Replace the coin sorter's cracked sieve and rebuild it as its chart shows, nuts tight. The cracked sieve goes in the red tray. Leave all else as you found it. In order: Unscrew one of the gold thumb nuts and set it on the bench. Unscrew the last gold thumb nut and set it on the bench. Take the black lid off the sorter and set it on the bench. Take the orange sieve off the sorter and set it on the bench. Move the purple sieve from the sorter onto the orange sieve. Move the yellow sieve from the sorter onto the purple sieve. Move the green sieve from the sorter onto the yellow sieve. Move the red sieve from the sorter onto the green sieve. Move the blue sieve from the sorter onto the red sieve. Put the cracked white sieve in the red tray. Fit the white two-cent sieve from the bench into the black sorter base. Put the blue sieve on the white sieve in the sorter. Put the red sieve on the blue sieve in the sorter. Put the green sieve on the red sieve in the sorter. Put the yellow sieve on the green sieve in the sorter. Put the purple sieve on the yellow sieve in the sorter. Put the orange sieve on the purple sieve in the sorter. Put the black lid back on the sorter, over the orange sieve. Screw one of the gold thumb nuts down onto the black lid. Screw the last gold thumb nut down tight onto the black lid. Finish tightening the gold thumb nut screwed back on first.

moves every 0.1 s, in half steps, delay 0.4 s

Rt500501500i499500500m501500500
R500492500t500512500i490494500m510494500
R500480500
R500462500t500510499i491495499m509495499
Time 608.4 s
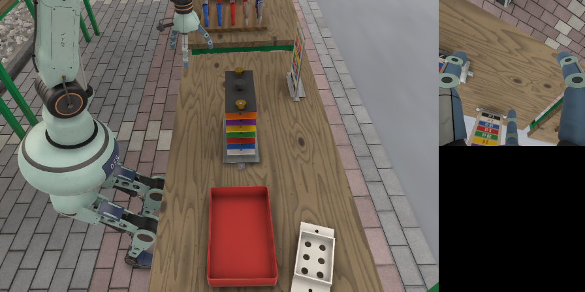C547 R468653510500600500509500600142t500418647i571541647m429541647e407558456

R500444500t500507499i491495499m509495499
R500434500t500506500i490495500m510495500
R500432500t500506500i490494500m510494500
R500442500t500506500i489494500m511494500
R500460500t500507500i490494500m510494500
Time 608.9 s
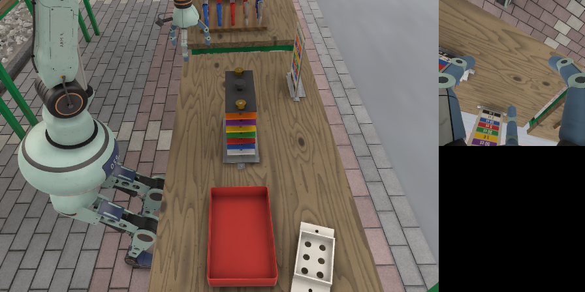C547 R468647510500600500509500600121t500431647i560534647m440534647e406557455

R500480500t500508500i490494500m510494500
R500492500t500508500i490494500m510494500
Rt500509500i490494500m510494500
Rt500509500i490494500m510494500
Rt500510500i490494500m510494500
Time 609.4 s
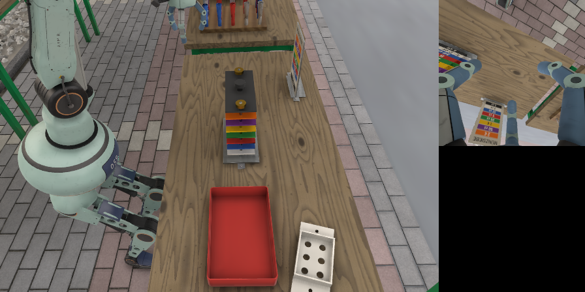C547 R468632510500600500509500600091t500441646i544526647m456526647e403556453

Rt500512500i494497500m505497500 B501499500
Rt500512500i496497500m504497500 B502495501
Rt500512500i497498500m503498500 B504489502
Rt500504499i493496498m507496498 B507484504
Rt500517494i475486488m526486488 B510479505
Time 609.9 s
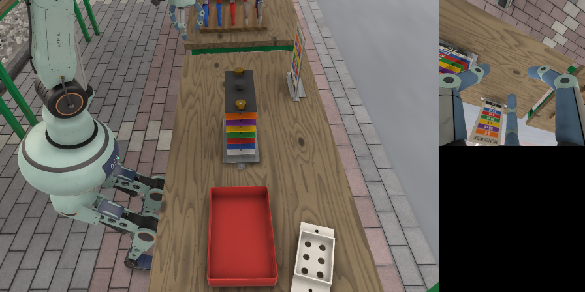C547 R468631510500600500509500600059t500455647i530517647m470517647e403556453

Rt500506499i493496498m507496498 B511474505
Rt500519494i481489491m518489491 B513470506
Rt500494503i514508506m486508506 B514468507
Rt500493503 B515466507
Ri516509506 B516464507
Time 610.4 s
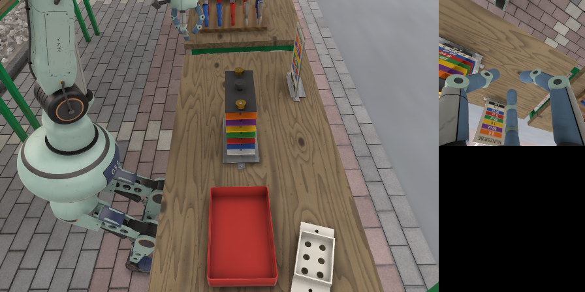C547 R470631503500600500508500600023t500474644i514508642m486508642e405556447

Rm493504502 B516464508
B516464508
B515466507
B514468506
B512471506
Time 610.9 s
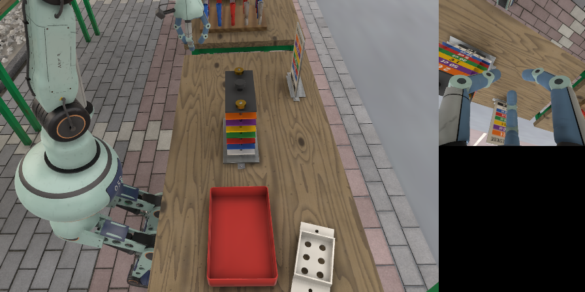C547 R475631486500600500505500600040t500471646i524514646m476514646e411556429

B511475506
B509480505
B507484503
B505489502
hold
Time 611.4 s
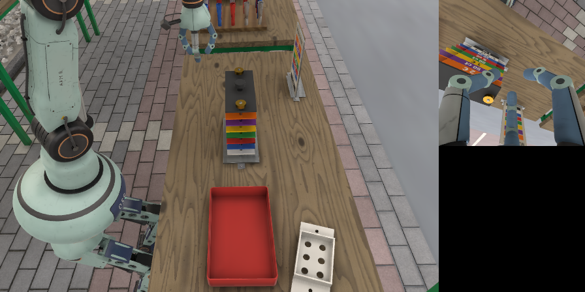C547 R480631470500600500503500600042t500471647i525515646m475515646e418556411

hold
hold
hold
hold
hold
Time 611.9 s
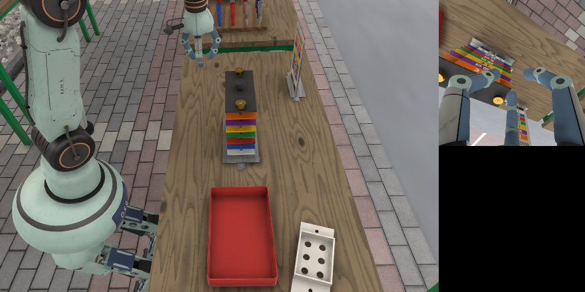C547 R482631464500600500502500600042t500471647i525515646m475515646e421556403

hold
R506502500500512500500
R513504502500528500500
R524506503500548500500
R530508503500566500500
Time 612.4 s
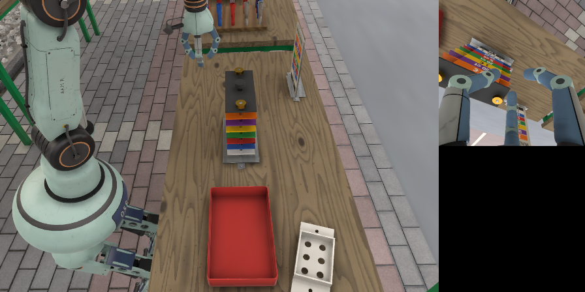C547 R482631465500600500502500600042t500471647i525515646m475515646e421556404

R539510505500582500500
R544512506499590498500
R544512506499592498500
R544510506500594500500
R544510506500592500500
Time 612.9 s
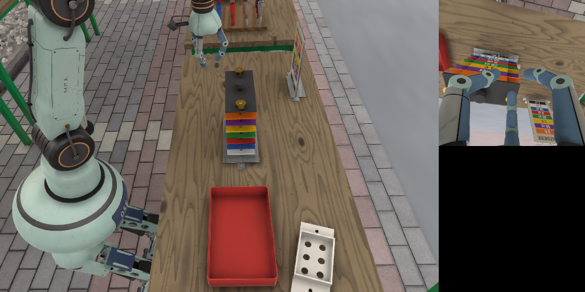C547 R488633465499600500543500590042t500471647i525515646m475515646e424557406

R543512504499592498500
R543512504501594498500
R542510506501592498500
R539510505500586500500
R535510504500574500500
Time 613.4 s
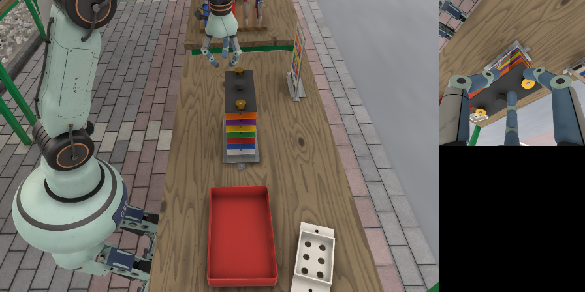C547 R500636467499600500597501525042t500471647i525515646m475515646e432562412

R526508504499556498500
R517504501499536498500
R508502500502518499500
hold
hold
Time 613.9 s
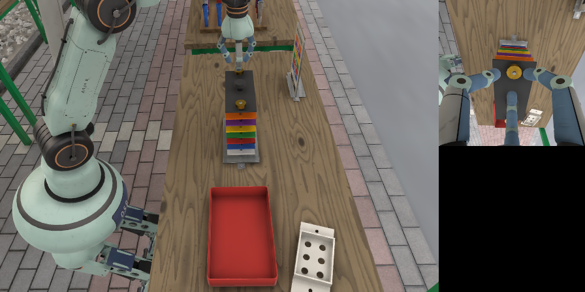C547 R510639468499600500586500450042t500471647i525515646m475515646e440567417

hold
R498502501499512498500
R498504501499528498500
R496508501500550500500
R496512501500570500500
